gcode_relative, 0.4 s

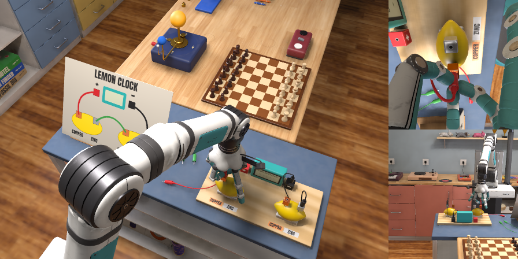R 542 -133 125, 0 0 -100, -54 84 0, 7, tips 0 -12 133, 97 -31 142, 7 10 132, -7 9 132, -100 -33 140. Base. Camera 40 -263 1008, 55 26 -79, 42 -91 0

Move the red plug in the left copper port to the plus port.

G91 G1 X2.8 Y-0.5 Z22.7 A-0.1 B0.0 C-2.5 S0.0
M100 (index) -1.4 1.1 1.1
